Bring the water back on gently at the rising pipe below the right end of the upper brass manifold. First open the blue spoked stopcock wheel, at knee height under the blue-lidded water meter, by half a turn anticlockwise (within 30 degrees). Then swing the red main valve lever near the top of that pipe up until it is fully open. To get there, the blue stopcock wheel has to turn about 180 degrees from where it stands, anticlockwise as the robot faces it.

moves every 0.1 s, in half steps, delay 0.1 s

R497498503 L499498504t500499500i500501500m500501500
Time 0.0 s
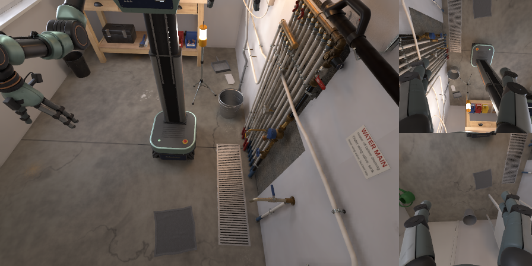C555 R382616345500600500600500496126t500425646i512574647m488574647e385584420 L531558421500600500400500503126t500575645i512426647m488426647e562490495

L505508494500502500500t500491500i500509500m500509500
L515526479500506497500t500488500i500512500m500512500
L525546461500510497500t500489500i500511500m500511500
L531562448498512499500t500492500i500511500m500511500
L536572439494512500500t500493500i500511500m500511500
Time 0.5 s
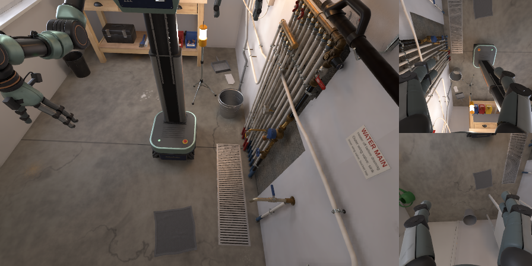C555 R382616345500600500600500496126t500425646i512574647m488574647e385584420 L534564416501600500400501508107t500563646i512439647m488439647e564492489

L536576436490514502500t500494500i500504500m500504500
L535578438486512504500t500494500i500504500m500504500
L533578439483512504500t500501500i500501500m500501500
L531578439479510506500t500495501i500510500m500510500
R499498504 L531578439478508507500t500499500i500502500m500502500
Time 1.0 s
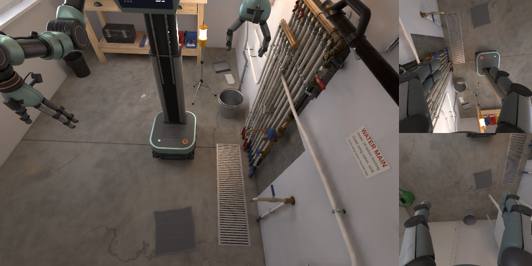C555 R382616345500600500600500496126t500425646i512574647m488574647e385585420 L544585398497600491402499519092t500556646i512447647m488447647e574506476

L531580442475506508500t500496499
L532580443475506508500t500488499i500508500m500508500
L535582446472504508500t500499500i500499500m500499500
L540584450469502508500t500494500i500505500m500505500
L542584454466502506500t500505500i500495500m500495500
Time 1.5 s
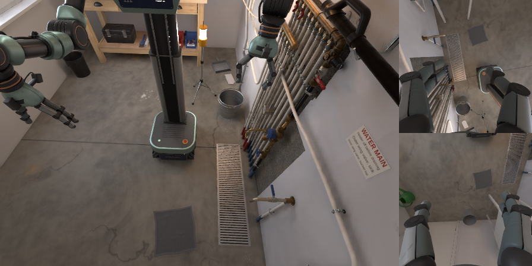C555 R382616345500600500600500496126t500425646i512574647m488574647e385585420 L552607382489595470403496525078t500548646i512453647m488453647e582527472

L548586459465500504500
L547578469466498503500
L544568479469498503500e503572524
L544564488470496501500e498572527
L551570493469494500500e493588536
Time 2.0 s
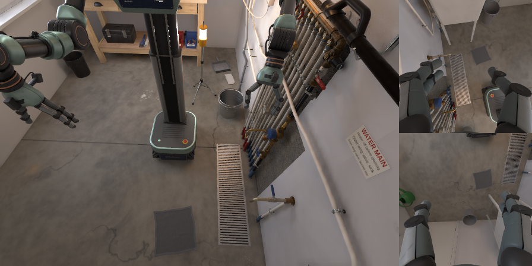C555 R382616345500600500600500496126t500425646i512574647m488574647e385585420 L564628371485582445403499526085t500552646i512449647m488449647e586550477

L555578500464494499500e484610547
L556582508463492495500
L553582518464488493500
L545578525465486491500
L538572527467484490500
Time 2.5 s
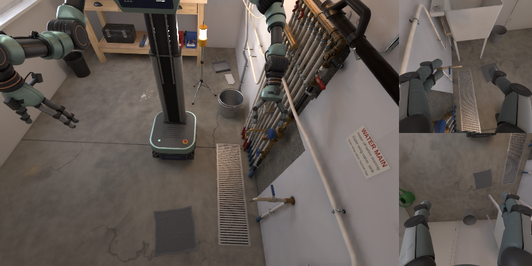C555 R382616345500600500600500496126t500425646i512574647m488574647e385584420 L579648372492562422402509517085t500552646i512449647m488449647e581575489

L529568530468480488500
L523564535469478487500
L516554534475478486500
L511548533479476488500
L508542533480474486500
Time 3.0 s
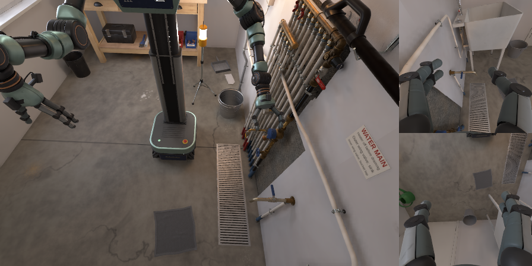C555 R382616345500600500600500496126t500425646i512574647m488574647e385584420 L586663378510541409402520498086t500552646i512449647m488449647e568598499

L507540535482472484500
L506532536483470486500
L504528535485468487500
L506522534488466487500
L507516532489464485500
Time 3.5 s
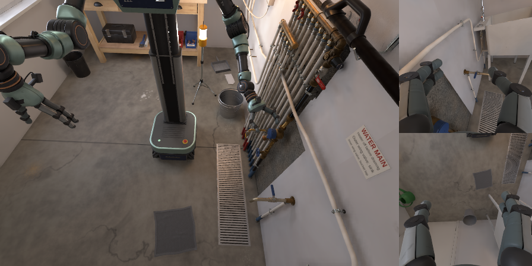C555 R382616345500600500600500496126t500425646i512574647m488574647e385584420 L589674388540522411410530467086t500552646i512449647m488449647e553611502

L507510529490464487500
L505508531492464488500
L508502531492466488500
L508498531492464488500
L508496531493464489500
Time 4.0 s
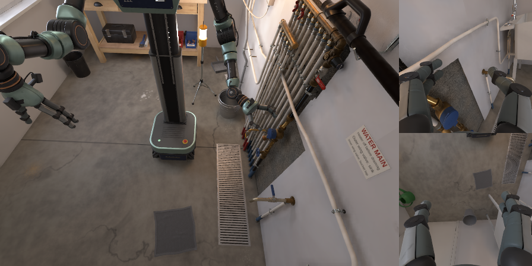C555 R382616345500600500600500496126t500425646i512574647m488574647e385584420 L592676396568509427429536439086t500552646i512449647m488449647e540619499

L507492532495464488500
L507488532495464488500
L504488532495464488500
L503484531496466489500
L501482530496466489500
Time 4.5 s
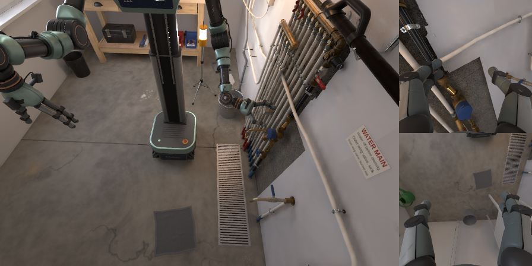C555 R382616345500600500600500496126t500425646i512574647m488574647e385584420 L594674404588498452456539419086t500552646i512449647m488449647e532623493

L498482527496470489500
L498486521496476492500
L497490516497486495500
hold
L499496504500498497500
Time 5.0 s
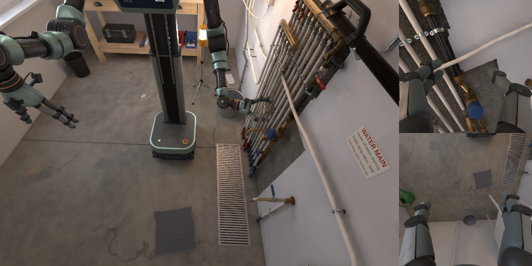C555 R382616345500600500600500496126t500425646i512574647m488574647e385584420 L594671410595491471476539411086t500552646i512449647m488449647e528625488

hold
L499498502500500500500
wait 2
R499500502
R499506502e500504497 L500504503e500508497
R499512504e500514497 L500514503e500518497
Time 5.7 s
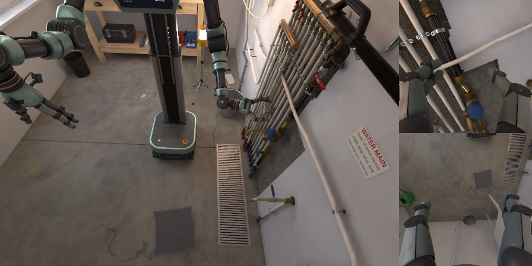C555 R382617345500600500600500496126t500425646i512574647m488574647e385584420 L594671410595491471477539411086t500552646i512449647m488449647e528625487

R499520504e498522499 L500522500e500526497
R499528502e500528497 L500526500e500532497
R499536502e500534497 L499534502e500538497
R500542503e500540500 L499542502e498542496
R499548504e500544500 L499548502e496544492
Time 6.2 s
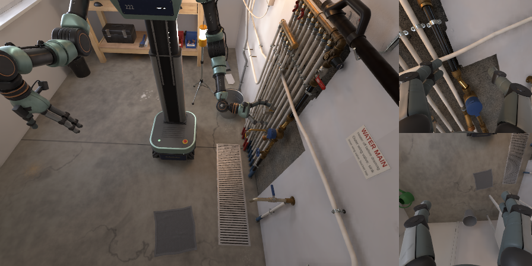C555 R382623345500600500600500496126t500425646i512574647m488574647e385591420 L594677410595491471477539411086t500552646i512449647m488449647e528631487

R499552504e500546500 L499550502e496544489
R497550503e500544500 L500550503e498544490
R499542502e500540497 L499544502e498544496
R500538503e500540497 L499538502e500544500
R500538503e501540498 L499538502e500544500
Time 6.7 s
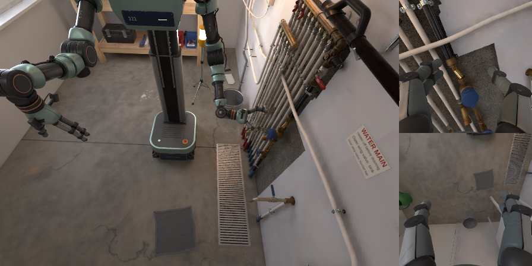C555 R382637345500600500600500496126t500425646i512574647m488574647e385603420 L594692410595491471477539411086t500552646i512449647m488449647e527643486

R499542504e500542500 L500542503e500544497
R499542502e498540499 L500542503e500544497
R499544502e500542500 L499544502e498544496
R499540502e500540497 L499540502e498544499
R499544504e500542500 L499542502e500544497
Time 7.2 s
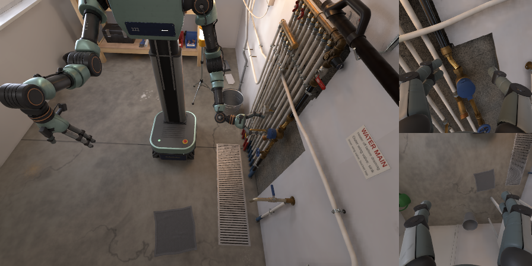C555 R382649345500600500600500496126t500425646i512574647m488574647e385614420 L594703410595491471477539411086t500552646i512449647m488449647e527655486

R499542504e500542500 L500540503e500544497
R500540503e500542500 L500540503e498544499
R499540502e500540497 L499542502e500544497
R499540502e500540497 L499542502e500544497
R500544503e500542500 L499542502e498544496
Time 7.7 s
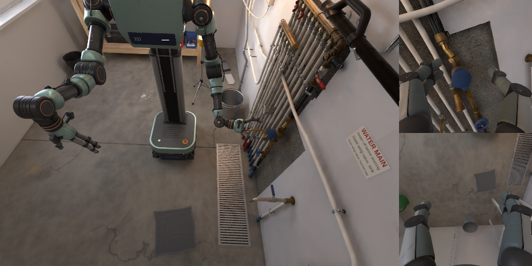C555 R382659345500600500600500496126t500425646i512574647m488574647e385626420 L594713410595491471477539411086t500552646i512449647m488449647e527666486

R500542503e500540500 L499540502e500542497
R499542504e500542500 L500540503e500544497
R499538502e500540497 L499538502e500544500
R499540502e500540497 L499540502e500544500
R499542502e500542500 L499544502e500544497
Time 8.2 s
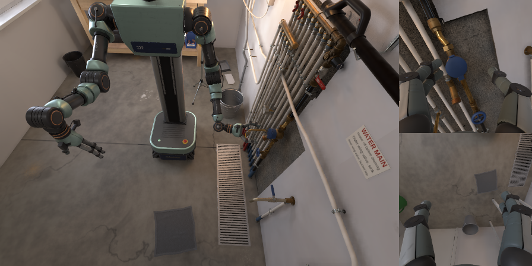C555 R382670345500600500600500496126t500425646i512574647m488574647e385637420 L594724410595491471477539411086t500552646i512449647m488449647e527677486

R500544503e500542500 L499544502e498544496
R500542503e500542500 L499542502e500544497
R500540503e500542500 L500540503e501544498
R497540503e498542499 L500538503e500544500
R499542502e498542499 L502540501e500544497
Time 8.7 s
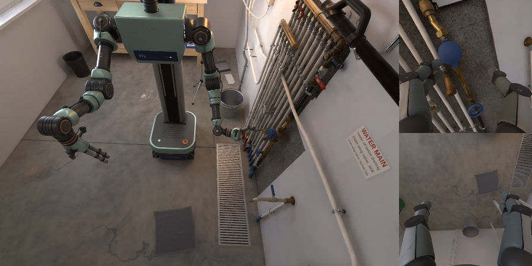C555 R382683345500600500600500496126t500425646i512574647m488574647e385649420 L594737410595491471477539411086t500552646i512449647m488449647e527689486

R499540502e498540499 L500540500e500544497
R500542503e501542498 L499542502e500544497
R500542503e500542500 L499542502e498544499
R500540503e500540500 L499540502e498542499
R499538502e498538499 L499538502e500542500
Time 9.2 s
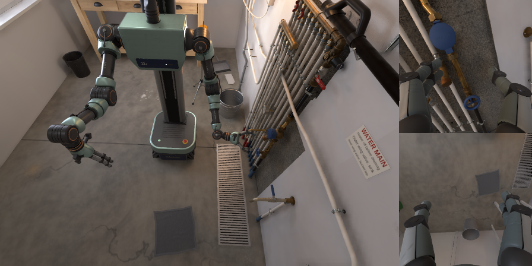C555 R382693345500600500600500496126t500425646i512574647m488574647e385660420 L594747410595491471477539411086t500552646i512449647m488449647e527700486

R499536502e500538497 L499534502e500542503
R499528502e500534497 L499528502e504542508
R499520502e500526497 L500520500e503532505
R500512503e498516499 L502514501e500518500
hold
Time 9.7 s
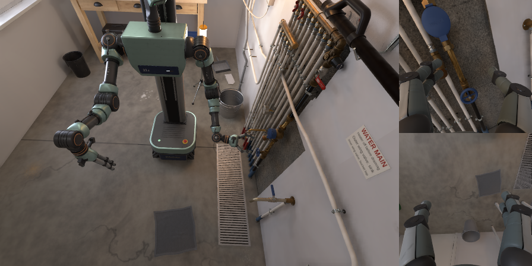C555 R382702345500600500600500496126t500425646i512574647m488574647e385670420 L594756410595491471477539411086t500552646i512449647m488449647e528711487

hold
R499500502
hold
R499500502
hold
R497506503e500506500 L499504502e498508499
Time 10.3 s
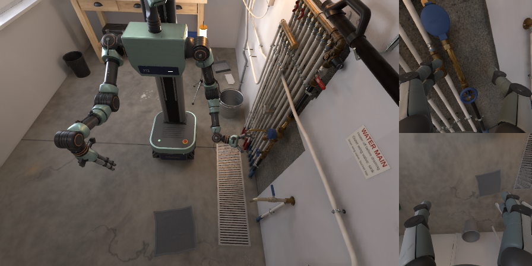C555 R382703345500600500600500496126t500425646i512574647m488574647e385671420 L594757410595491471477539411086t500552646i512449647m488449647e528711487

R499518502e500518500 L499518502e498520499
R500534503e500534500 L499532502e500536497
R500546503e500544500 L500546500e498544493
R500556503e500548503 L500556500e496546486
R499550502e500546500 L499552502e496546489
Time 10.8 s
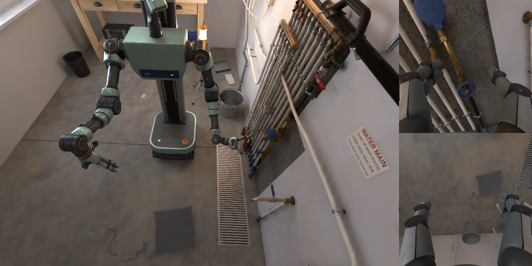C555 R382711345500600500600500496126t500425646i512574647m488574647e385677420 L594765410595491471477539411086t500552646i512449647m488449647e528717487

R499542502e500542500 L499542502e498544499
R499538502e498540499 L500540503e500544500
R500542503e500542500 L500542503e501544498
R499542502e500542500 L500540500e500542497
R499540502e500540500 L500538500e498542499
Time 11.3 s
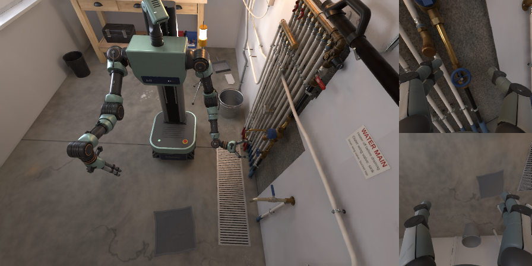C555 R382722345500600500600500496126t500425646i512574647m488574647e385689420 L594776410595491471477539411086t500552646i512449647m488449647e527729486

R499536502e500540497 L499536502e500542503
R500524503e501532496 L499524502e504540511
hold
hold
hold
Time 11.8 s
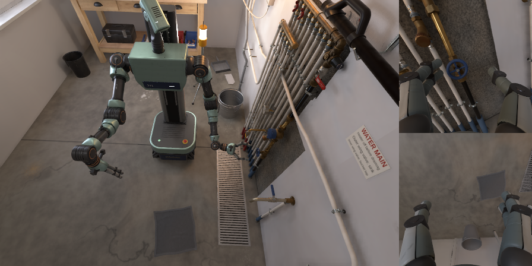C555 R382730345500600500600500496126t500425646i512574647m488574647e385698420 L594784410595491471477539411086t500552646i512449647m488449647e528739487

R499502502
hold
L502500501500498500500
L509504505500492503500
L519508506500486506500
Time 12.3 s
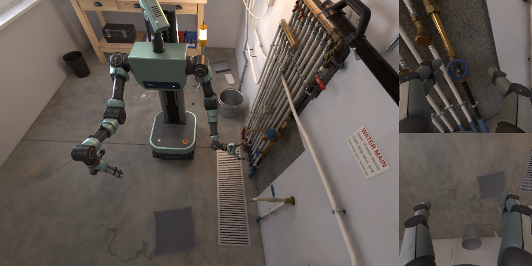C555 R382730345500600500600500496126t500425646i512574647m488574647e385698420 L594784410596491472478539411086t500552646i512449647m488449647e528738487

L532510509501480508500
L542512509502474510500
L556512508502472510500
L563510506501476508500t500496500i500504500m500504500
L559506505500486506500t500493500i500502500m500502500
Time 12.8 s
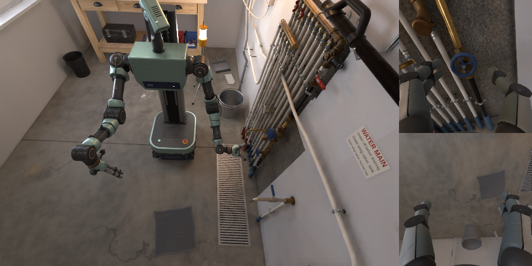C555 R382730345500600500600500496126t500425646i512574647m488574647e385698420 L605788412600498492493539408085t500552646i512449647m488449647e530737477

L546502502500494503500t500483499i500510500m500510500
L533500502t500497500i500502500m500502500
L520498501t500490499i500510499m500510499
Lt500508500i500498500m500498500
Lt500508500i500497500m500497500
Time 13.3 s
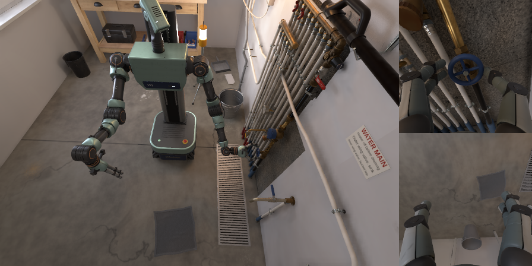C555 R382730345500600500600500496126t500425646i512574647m488574647e385698420 L614789413600500496496539408069t500542646i512456647m488456647e534734469

Lt500504500i500501500m500501500
Lt500501500i500504500m500504500
hold
Li500505500m500505500
Li500505500m500505500
